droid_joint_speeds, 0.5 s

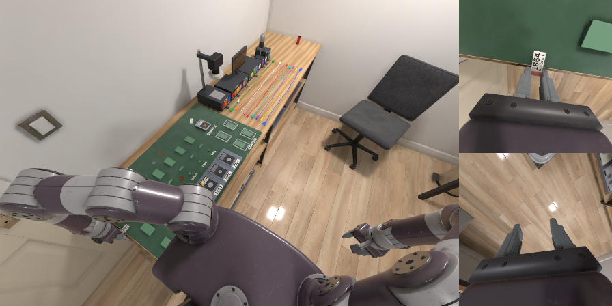R joints 27 27 47 98 3 8 -2, 334 -326 881, 1 0 -100, 46 89 1, 57. L joints 121 55 23 91 0 11 59, -133 517 822, 0 0 -100, -1 -100 0, 21. Torso joints 792. Base. Head 31 56. Camera 0 38 1656, 48 29 -83, 52 -85 0

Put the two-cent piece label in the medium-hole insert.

[0.00, 0.00, 0.00, 0.00, 0.00, 0.00, 0.00, 0.39, -0.20, -0.32, 0.11, 0.35, -0.02, -0.14, 0.21, 0.79, 0.000, 0.000, 0.000, 0.000, 0.00, 0.00]
